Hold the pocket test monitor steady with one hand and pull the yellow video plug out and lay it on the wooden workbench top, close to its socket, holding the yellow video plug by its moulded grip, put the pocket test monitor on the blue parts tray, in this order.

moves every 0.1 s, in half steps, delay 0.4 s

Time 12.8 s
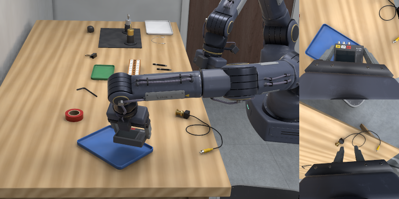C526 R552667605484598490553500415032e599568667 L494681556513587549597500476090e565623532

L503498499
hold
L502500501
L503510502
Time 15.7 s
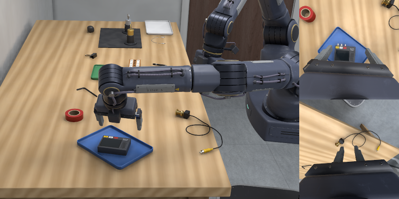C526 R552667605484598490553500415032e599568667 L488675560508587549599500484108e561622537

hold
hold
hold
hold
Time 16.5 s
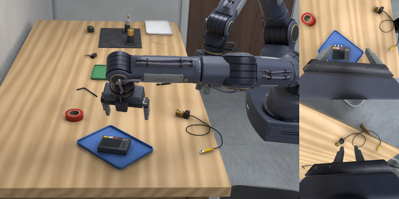C526 R552667605484598490553500415032e599568667 L492667559508587549599500484108e565616534

hold
hold
hold
hold
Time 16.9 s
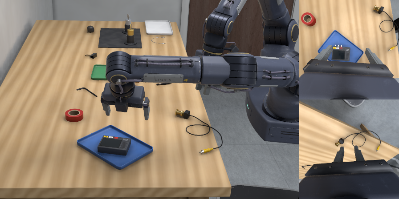C526 R552667605484598490553500415032e599568667 L492667559508587549599500484108e565616534

done
